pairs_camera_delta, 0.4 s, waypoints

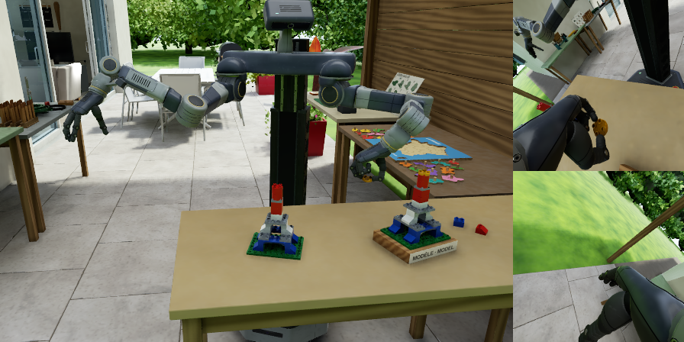R -554 -120 1334, -1 94 33, -65 25 -72, 96, tips 15 -12 123, 21 106 124, 4 106 125, -13 107 122, -28 104 102. L 349 32 1276, 0 94 34, 90 15 -42, 15, tips 17 -26 107, 17 -68 107, 6 -45 63, -10 -43 56, -21 -41 51. Base. Camera 632, 0 -94 -33

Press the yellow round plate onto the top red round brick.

R: position x=+0 y=+0 z=+0 rotation rx=+0.0 ry=+0.0 rz=-0.1 thumb thumb_x=+0 thumb_y=+0 thumb_z=+0 | L: position x=-90 y=-9 z=-35 rotation rx=+0.2 ry=-4.5 rz=-1.3 grip=-14 thumb thumb_x=+0 thumb_y=-4 thumb_z=-2 index index_x=+0 index_y=+3 index_z=-1 middle middle_x=+0 middle_y=+0 middle_z=+0 ring ring_x=+0 ring_y=+1 ring_z=+1 little little_x=+0 little_y=+0 little_z=+1 | base forward=+0 left=+0 turn_left=+0.0
